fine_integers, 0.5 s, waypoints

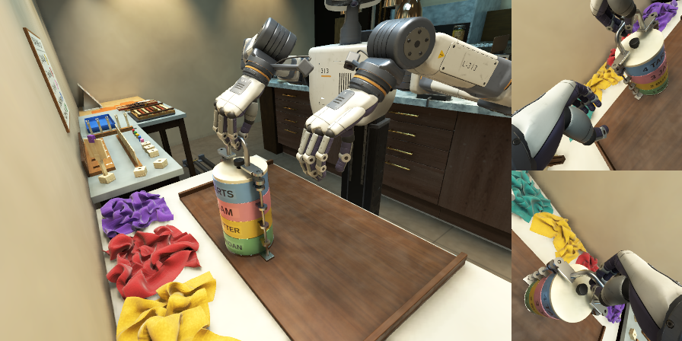R 680 102 287, 3 -22 -98, 100 3 2, 0, tips 15 45 122, 21 53 125, 4 51 124, -12 52 120, -28 51 109. L 640 302 268, 3 -1 -100, -86 51 -3, 36, tips 15 -21 124, 22 -72 125, 4 -72 125, -12 -73 122, -28 -74 110. Base. Camera 1019 556 488, -58 -69 -43, -73 68 -10
67957,10170,28687,20666,21199,-2066,0,1460,4487,12166,2127,5328,12475,449,5146,12407,-1240,5246,12039,-2768,5055,10893,63965,30184,26802,-15450,27046,-371,3646,1463,-2071,12430,2157,-7201,12502,433,-7233,12520,-1228,-7340,12196,-2760,-7443,10971,0,0,0

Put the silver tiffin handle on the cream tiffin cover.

67918,10111,28293,20661,21202,-2065,0,1683,5692,11624,2069,4599,12129,462,4858,12281,-1217,5150,12026,-2689,4995,10836,63993,30172,26827,-15462,27080,-364,3664,1478,-2023,12431,2153,-7196,12504,340,-7218,12523,-1225,-7269,12194,-2782,-7390,10960,-3,-4,-3
